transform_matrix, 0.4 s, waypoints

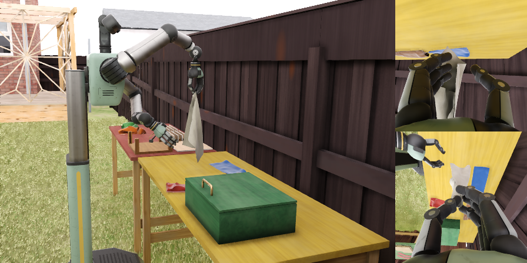R 583 23 470, 1 1 -100, 98 21 1, 0, tips 0 -8 146, 23 -1 145, 0 9 149, -23 0 145. L 465 83 150, 74 -22 -64, 29 96 1, 36, tips 0 28 145, 23 -26 146, 0 -26 146, -23 -26 147. Base. Camera -150 -2111 634, 33 93 -18, 94 -33 1
right matrix: -0.206 0.978 0.007 0.583 0.978 0.206 0.009 0.023 0.007 0.008 -1.000 0.470; gripper: 0.000; thumb: 0.000 -0.008 0.146; index: 0.023 -0.001 0.145; middle: 0.000 0.009 0.149; ring: -0.023 0.000 0.145
left matrix: -0.612 0.292 0.735 0.465 0.192 0.956 -0.221 0.083 -0.768 0.006 -0.641 0.150; gripper: 0.036; thumb: 0.000 0.028 0.145; index: 0.023 -0.026 0.146; middle: 0.000 -0.026 0.146; ring: -0.023 -0.026 0.147
base: 0.000 0.000 0.000

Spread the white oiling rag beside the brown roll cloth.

right thumb: 0.000 0.000 0.142; index: 0.023 -0.001 0.146; middle: 0.000 0.000 0.145; ring: -0.023 0.001 0.145
left matrix: -0.612 0.292 0.735 0.465 0.192 0.956 -0.220 0.083 -0.767 0.006 -0.641 0.150; ring: -0.023 -0.026 0.146
